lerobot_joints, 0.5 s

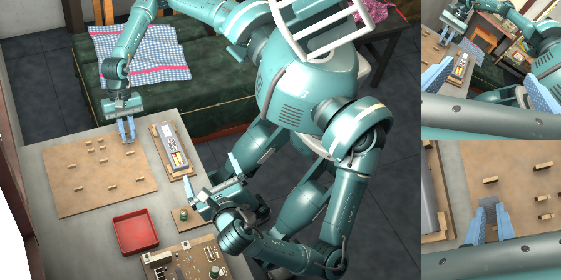R joints 69 73 -82 109 -80 59 -46, 425 -267 23, 12 45 -88, 97 -25 0, 17. L joints 43 30 -21 101 -57 90 -26, 393 78 247, -35 -92 -20, -88 25 40, 110. Torso joints 291. Base. Camera 886 637 1358, -39 -45 -80, -81 58 7
{"right_j1.pos": 68.9, "right_j2.pos": 73.4, "right_j3.pos": -82.3, "right_j4.pos": 109.4, "right_j5.pos": -80.0, "right_j6.pos": 59.3, "right_j7.pos": -46.3, "right_grip.pos": 16, "left_j1.pos": 42.9, "left_j2.pos": 30.2, "left_j3.pos": -20.6, "left_j4.pos": 101.4, "left_j5.pos": -56.6, "left_j6.pos": 89.5, "left_j7.pos": -26.2, "left_grip.pos": 100, "t1.pos": 290.5, "forward.pos": 0.0, "left.pos": 0.0, "turn_left.pos": 0.0}

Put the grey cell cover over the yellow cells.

{"right_j1.pos": 68.9, "right_j2.pos": 73.4, "right_j3.pos": -82.3, "right_j4.pos": 109.4, "right_j5.pos": -80.0, "right_j6.pos": 59.3, "right_j7.pos": -46.3, "right_grip.pos": 10, "left_j1.pos": 42.9, "left_j2.pos": 30.2, "left_j3.pos": -20.6, "left_j4.pos": 101.4, "left_j5.pos": -56.6, "left_j6.pos": 89.5, "left_j7.pos": -26.2, "left_grip.pos": 100, "t1.pos": 290.4, "forward.pos": 0.1, "left.pos": 0.0, "turn_left.pos": 0.0}
